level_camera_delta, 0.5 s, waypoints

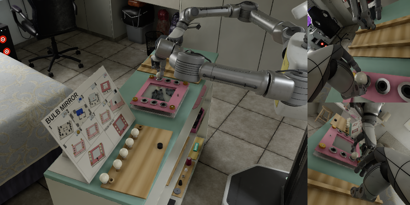R 112 793 1569, -11 98 -13, -61 -17 -77, 36, tips 14 25 134, 26 77 136, 6 76 135, -11 44 71. L 28 838 1427, 0 100 0, 32 0 -95, 21, tips 14 -25 134, 17 -76 135, 7 -49 68, -12 -46 60. Base. Camera 1740, 0 59 81, 100 1 0

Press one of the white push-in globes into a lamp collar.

R500500499500500500501t500500500i500499499m500500500r500500500 L492469524500499500505t499503500i500496500m500502511r501503510 B500500500
